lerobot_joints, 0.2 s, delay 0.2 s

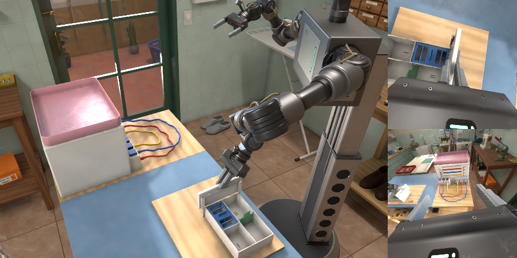R joints 0 59 44 135 -69 5 -95, 452 -387 473, 78 55 -31, 60 -79 10, 110. L joints 86 40 -126 121 -73 -56 26, 477 371 148, 51 30 -81, 51 -86 -1, 11. Torso joints 911. Camera 547 1221 1010, 3 -81 -58, -100 -3 0
{"right_j1.pos": -0.5, "right_j2.pos": 59.0, "right_j3.pos": 43.8, "right_j4.pos": 135.4, "right_j5.pos": -69.1, "right_j6.pos": 5.1, "right_j7.pos": -94.6, "right_grip.pos": 100, "left_j1.pos": 85.7, "left_j2.pos": 40.4, "left_j3.pos": -126.2, "left_j4.pos": 121.0, "left_j5.pos": -73.5, "left_j6.pos": -55.8, "left_j7.pos": 26.4, "left_grip.pos": 10, "t1.pos": 910.8}

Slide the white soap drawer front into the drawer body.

{"right_j1.pos": -0.5, "right_j2.pos": 59.1, "right_j3.pos": 43.7, "right_j4.pos": 135.4, "right_j5.pos": -69.1, "right_j6.pos": 5.1, "right_j7.pos": -94.5, "right_grip.pos": 100, "left_j1.pos": 85.2, "left_j2.pos": 40.1, "left_j3.pos": -126.3, "left_j4.pos": 121.2, "left_j5.pos": -73.7, "left_j6.pos": -56.3, "left_j7.pos": 27.1, "left_grip.pos": 0, "t1.pos": 910.8}
